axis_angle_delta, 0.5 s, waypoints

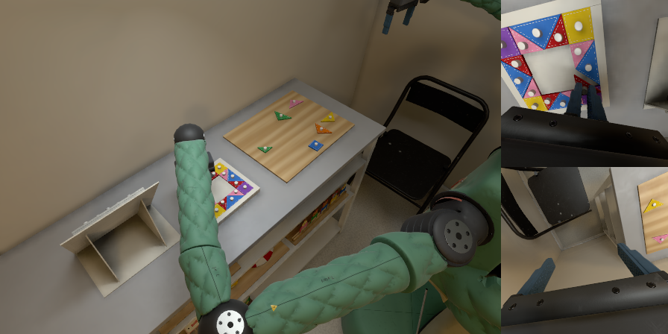R 698 -324 307, 0 0 -100, 0 100 0, 110. L 652 595 59, 0 0 -100, 24 97 0, 11. Camera 5 847 912, 54 -38 -75, -58 -81 -1

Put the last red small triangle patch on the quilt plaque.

right position: 0.0 0.0 0.0; rotation: 0.76 -0.65 -0.03 0.1
left position: -0.1 0.1 -1.6; rotation: 0.97 0.02 0.23 0.1; gripper: 0.8
